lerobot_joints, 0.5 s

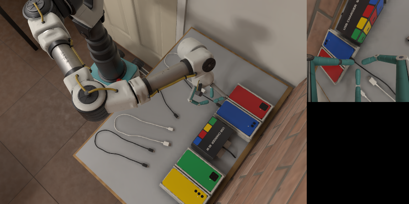R joints 98 31 -94 90 -116 77 71, 701 -82 31, 47 -7 -88, -87 13 -48, 24, tips 0 -18 167, 16 9 168, -16 9 167. Torso joints 263. Camera 718 -477 955, -24 28 -93, 85 52 -6
{"j1.pos": 98.1, "j2.pos": 31.3, "j3.pos": -93.5, "j4.pos": 90.1, "j5.pos": -115.8, "j6.pos": 77.2, "j7.pos": 71.3, "grip.pos": 14, "thumb_x.pos": 0.0, "thumb_y.pos": -18.0, "thumb_z.pos": 167.1, "index_x.pos": 16.1, "index_y.pos": 9.2, "index_z.pos": 167.6, "middle_x.pos": -15.8, "middle_y.pos": 9.5, "middle_z.pos": 167.3, "t1.pos": 263.3}

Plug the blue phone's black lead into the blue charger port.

{"j1.pos": 100.1, "j2.pos": 41.3, "j3.pos": -94.2, "j4.pos": 107.2, "j5.pos": -116.2, "j6.pos": 87.1, "j7.pos": 89.0, "grip.pos": 14, "thumb_x.pos": 0.0, "thumb_y.pos": -18.2, "thumb_z.pos": 167.2, "index_x.pos": 16.1, "index_y.pos": 9.1, "index_z.pos": 167.6, "middle_x.pos": -16.2, "middle_y.pos": 9.4, "middle_z.pos": 167.6, "t1.pos": 263.3}
